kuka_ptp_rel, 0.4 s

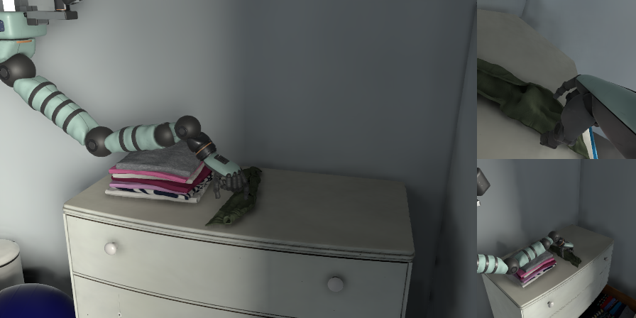R joints 6 51 60 1 -68 -2, 760 -71 890, 9 -2 -100, 99 -11 9, 49, tips 15 3 125, 24 90 126, 5 43 74, -11 40 66, -27 38 59. Torso joints 332. Base. Camera 1130 -1313 1447, -26 91 -32, 96 27 1

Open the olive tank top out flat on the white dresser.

PTP_REL {A1 1.37, A2 -0.18, A3 0.22, A4 -2.05, A5 0.62, A6 0.73}
GRIP(40.6)
SET_thumb({thumb_x 0.1, thumb_y 3.7, thumb_z 0.0})
SET_index({index_x -0.5, index_y -5.0, index_z 0.0})
